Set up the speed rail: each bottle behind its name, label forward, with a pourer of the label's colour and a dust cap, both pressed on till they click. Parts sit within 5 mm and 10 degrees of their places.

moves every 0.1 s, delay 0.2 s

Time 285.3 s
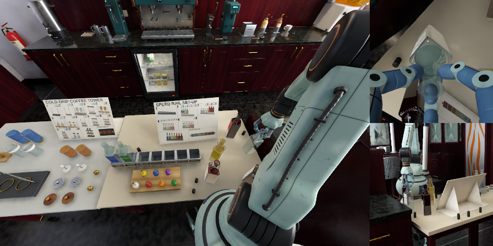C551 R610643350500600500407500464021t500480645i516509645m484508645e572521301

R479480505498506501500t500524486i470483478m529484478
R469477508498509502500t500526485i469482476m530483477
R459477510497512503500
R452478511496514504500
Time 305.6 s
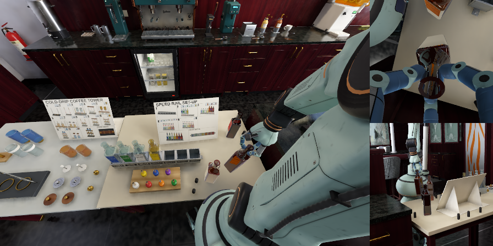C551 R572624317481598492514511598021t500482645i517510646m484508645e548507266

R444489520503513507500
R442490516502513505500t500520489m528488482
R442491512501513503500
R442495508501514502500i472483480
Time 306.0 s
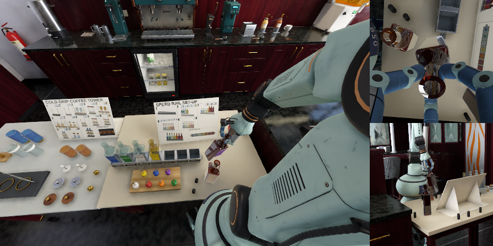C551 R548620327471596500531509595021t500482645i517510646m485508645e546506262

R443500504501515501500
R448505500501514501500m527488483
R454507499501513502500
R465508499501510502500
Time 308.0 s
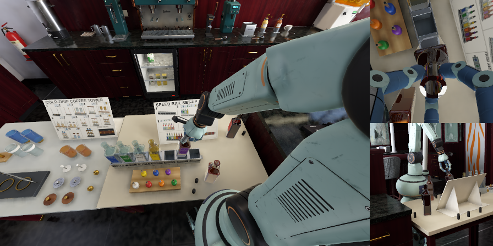C551 R507627330471595513562509578021t500482645i518510646m485509645e547507263

R502506498498500498500
R494509504496500495500
R486514510494500491500
R481519513492500489500
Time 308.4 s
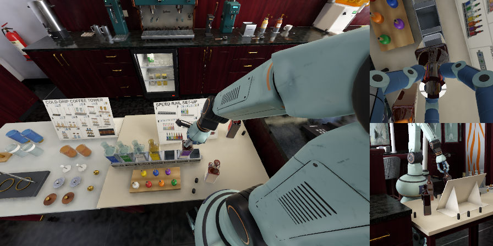C551 R510629327472595512562509578021t500483645i518510646m485509645e547507263

R479521514491500488500
R481519514492500488500t501517491i471485480
R486513510495500492500
R492507505497500496500
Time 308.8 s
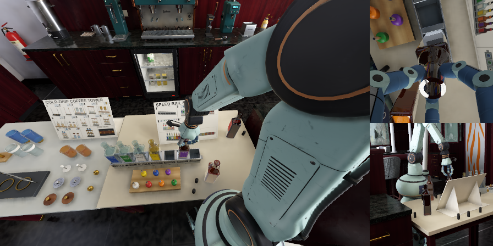C551 R503638332487599501564508577021t500483645i518510646m486510645e538510280

R497502502
hold
R500500500500501500500
hold
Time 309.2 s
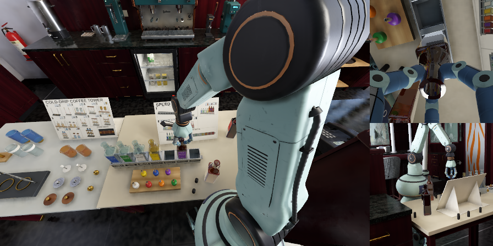C551 R499642335495600495564507576021t500483645i518510646m485510645e532514289

hold
R500502500t501513494i477488486m520492489
R500501500t500505498i492496496m507497497
R499500501499500499500t500499500i501500500m499501500
R499498501t500497500i502501500m498502500
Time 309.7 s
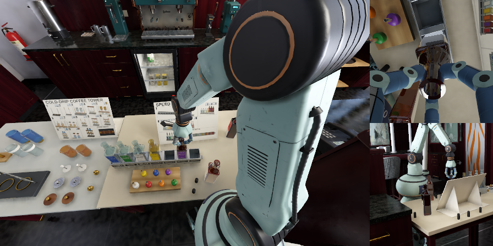C551 R499642335495600495565507576021t500483645i518510646m485509645e532514289

R500493500t500495500i504502500m496502500
R500487500t500500499i500499500m501500500
R500481500t500494500i506503500m494503500
R503477501500499500500t500491500i507504500m491505500
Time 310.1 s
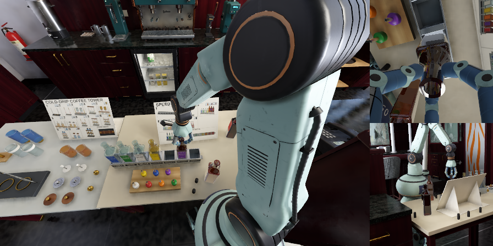C551 R499641335496600495565507576027t500479646i520512646m482511646e532514288

R513473507501497500500t500490501
R526472514501495500500
R539472521500492500500t500497501m497501501
R547475525501490500500
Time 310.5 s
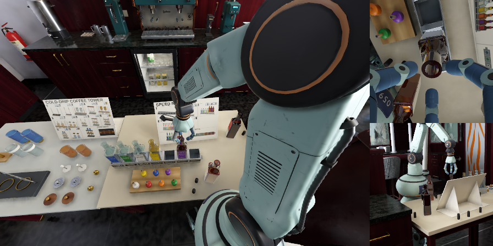C551 R502631336496600495563506577043t500471646i526515646m475515646e536511282

R551481527501489499500
R555488529501489499500
R556495530501488499500
R557499530502488499500
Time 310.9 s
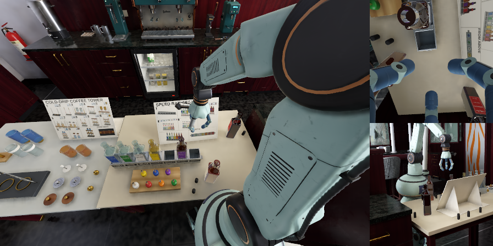C551 R520620346496600496552505585048t500468647i528516646m472516647e542510279

R556499530502489498500
R556499529501489498500
R556501530501488499500
R555503530502488499500
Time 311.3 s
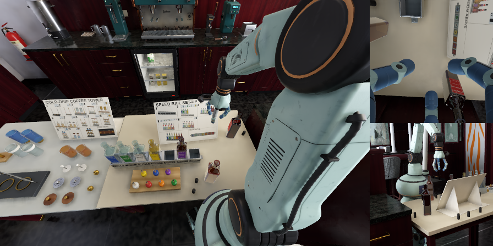C551 R545618359497600497537503593048t500468647i528516646m472516647e546511286

R555510530502489498500
R553517528501489498500
R548524526501490499500
R542527523502491499500
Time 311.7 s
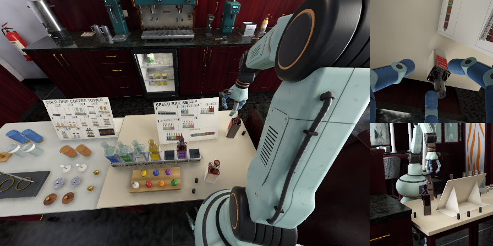C551 R569619372498600499520502598048t500468647i528516646m472516647e554516298

R528524515501494499500
R514518508501497499500
R505510503
hold
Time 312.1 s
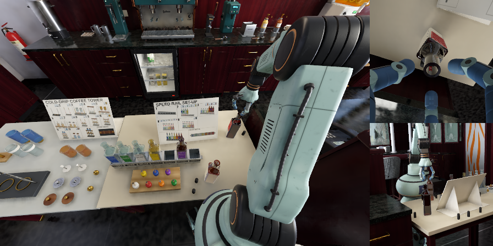C551 R586629381499600499508501600048t500468647i528516646m472516647e562525310

hold
hold
R500508501
R500516501t500506500i496498501m506497500
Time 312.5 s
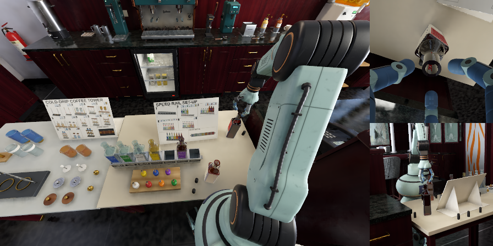C551 R588632382500600500507500600048t500468647i528516646m472516647e563526311

R500522501t500512500i490495501m511494500
R501524500t500512500i490494500m511493500
R501519500t500503500i497498499m502498499
R500513500t500508497i489494495m511493495
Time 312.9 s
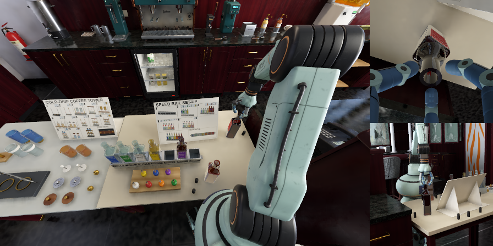C551 R588639382500600500507500600035t500476647i523513647m478513647e563528314

Rt500517492i479488488m521488487
Rt500526485i469482478m531482477
Rt500527484i469482477m531482476
hold
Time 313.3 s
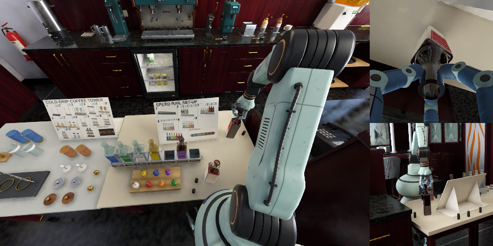C551 R588643382500600500507500600022t500481646i517510645m484509645e564530316

Rt500520489i475485483m525487483
R500498500t500517491i478487486m522489486
R499494500
R497488499500498499500t500519490i477486485m523488485
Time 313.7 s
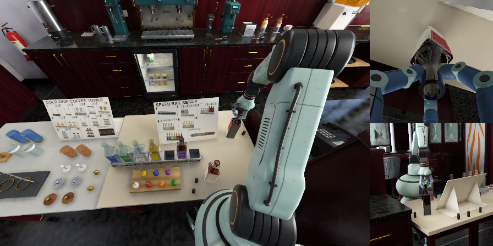C551 R588644382500600500507500600021t500481645i516510645m485508645e564530316

R494480495501495498500t500521488i473484481m526486482
R488474489503490497500t500524486i470482478m529484478
R482468484504485497500t500525485i469481476m531484477
R476468480504480496500
